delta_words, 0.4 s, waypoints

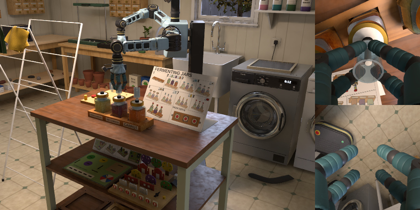R -284 448 2496, 0 100 0, -33 0 95, 22, tips 19 -19 131, 19 19 131, -19 19 131, -19 -19 131. L -208 485 1626, 1 100 -1, -55 2 83, 0, tips 20 8 127, 19 -9 128, -19 -10 129, -19 12 129. Base. Camera 678, 0 34 94, 100 -1 0

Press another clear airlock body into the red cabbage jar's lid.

R left 1 up 1 near 3 tipaway 0 open 1t500499500i500500500m500500500r500500500 L up 5 near 1 tipaway 0 close 1t499482490i500529481m500532479r500468478 B500500500
